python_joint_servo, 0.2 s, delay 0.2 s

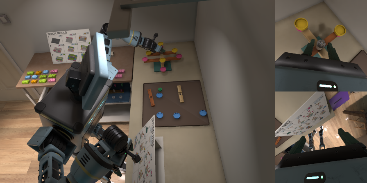R joints 143 43 -87 104 -63 106 -114, 431 -199 403, 0 0 -100, 0 -100 0, 110. L joints 71 122 -83 99 -125 32 78, 233 829 183, 29 64 -71, 90 -44 -2, 43. Torso joints 430. Base. Camera 727 -471 1274, -35 56 -75, 91 39 -12
right.servo_j([2.495, 0.742, -1.516, 1.820, -1.100, 1.847, -1.986])
right.gripper.move(0.110)
left.servo_j([1.239, 2.125, -1.451, 1.723, -2.185, 0.555, 1.356])
left.gripper.move(0.043)
torso.move(0.430)
base.move(0.000, 0.000, 0.000)

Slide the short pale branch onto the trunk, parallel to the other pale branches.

left.servo_j([1.248, 2.244, -1.396, 1.899, -2.183, 0.647, 1.397])
left.gripper.move(0.044)
